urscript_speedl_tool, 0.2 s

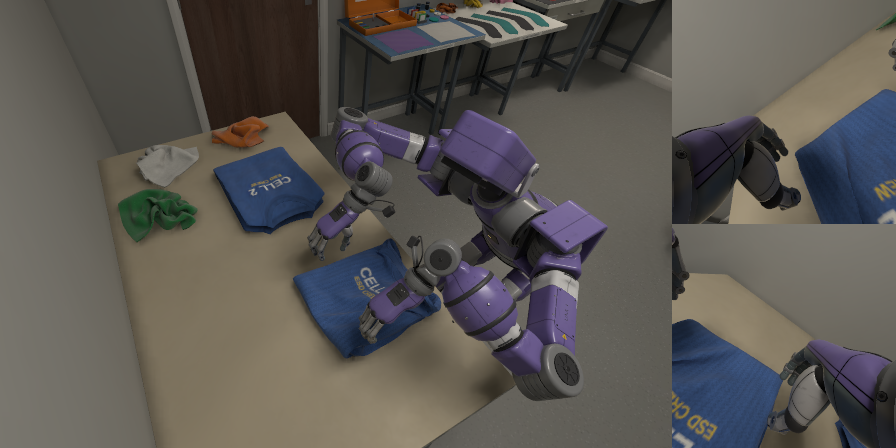R 4 785 642, -7 100 -4, -87 -8 -48, 49, tips 15 15 124, 21 79 125, 4 79 126, -13 80 122. L 111 784 432, -7 100 -4, 87 8 49, 49, tips 15 -15 124, 21 -79 125, 4 -79 126, -12 -79 122. Base. Camera 1697, 1 73 69, 100 -2 0

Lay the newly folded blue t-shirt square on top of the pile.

speedl(in_tool([0.010, 0.135, 0.079, 0.27, 0.02, 0.00]), a=5) # right
rq_move(116) # right
set_thumb([0.000, 0.000, 0.000]) # right
set_index([0.000, 0.005, 0.000]) # right
set_middle([0.000, 0.006, 0.000]) # right
set_ring([0.000, 0.005, 0.000]) # right
speedl(in_tool([0.032, -0.096, 0.076, -0.28, -0.01, -0.04]), a=5) # left
rq_move(116) # left
set_thumb([0.000, 0.005, 0.000]) # left
set_index([0.000, 0.000, 0.000]) # left
set_middle([0.000, -0.005, 0.000]) # left
set_ring([0.000, 0.000, 0.000]) # left
set_base([0.000, 0.000, 0.00])
